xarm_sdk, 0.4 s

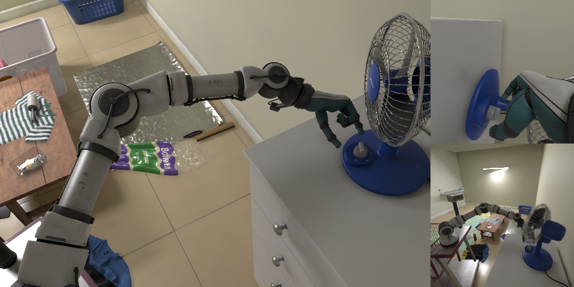R 1032 -264 1020, -21 -83 -51, 97 -24 -1, 39, tips 15 9 124, 15 84 126, 6 43 74, -10 40 66. Camera 395 -541 1751, 41 52 -75, 72 -69 -9
arm.set_servo_cartesian([1031.6, -264.1, 1020.4, -179.3, 59.2, 76.8])
arm.set_gripper_position(347)
arm.move_thumb(14.6, 9.4, 124.4)
arm.move_index(14.9, 83.8, 125.8)
arm.move_middle(6.3, 43.4, 74.1)
arm.move_ring(-10.1, 40.3, 66.0)

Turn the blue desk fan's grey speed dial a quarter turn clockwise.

arm.set_servo_cartesian([1011.1, -204.5, 1063.0, -179.3, 59.2, 76.8])
arm.set_gripper_position(351)
arm.move_thumb(14.8, 9.1, 124.4)
arm.move_index(15.0, 84.0, 125.8)
arm.move_middle(6.3, 43.5, 73.5)
arm.move_ring(-10.1, 40.4, 65.5)
